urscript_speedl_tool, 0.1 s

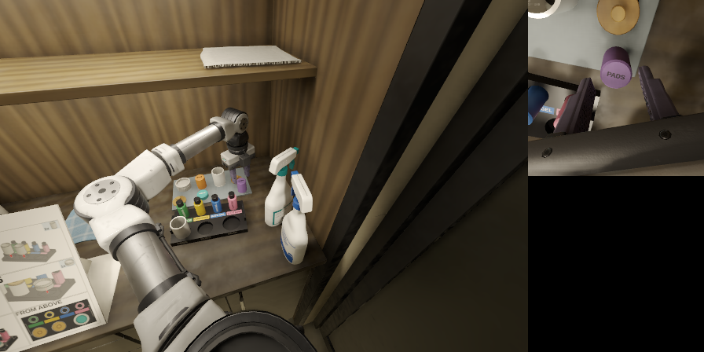R -87 486 540, 0 100 1, 74 0 68, 48. Base. Camera 648, 0 67 74, 100 0 0

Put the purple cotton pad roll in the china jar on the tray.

speedl(in_tool([-0.002, 0.002, 0.081, 0.00, 0.00, 0.00]), a=5)
rq_move(145)
set_base([0.000, 0.000, 0.00])
